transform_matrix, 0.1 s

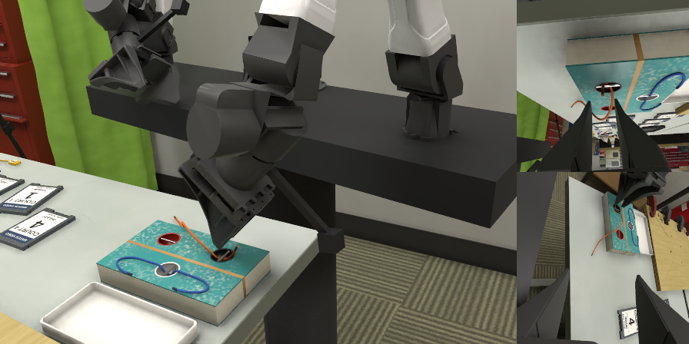R 221 -100 172, 41 70 -59, 83 -2 56, 75. L 361 177 56, 11 -65 -75, 98 17 -1, 26. Camera 752 601 412, -66 -61 -42, -65 75 -7
right matrix: -0.379 0.831 0.408 0.221 0.714 -0.018 0.700 -0.100 0.589 0.556 -0.586 0.172; gripper: 0.075
left matrix: -0.136 0.985 0.110 0.361 0.737 0.174 -0.653 0.177 -0.662 -0.007 -0.750 0.056; gripper: 0.026

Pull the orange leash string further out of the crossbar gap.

right matrix: -0.379 0.831 0.407 0.221 0.714 -0.018 0.700 -0.100 0.589 0.556 -0.586 0.172
left matrix: -0.140 0.984 0.111 0.360 0.738 0.179 -0.651 0.184 -0.661 -0.009 -0.751 0.054; gripper: 0.022
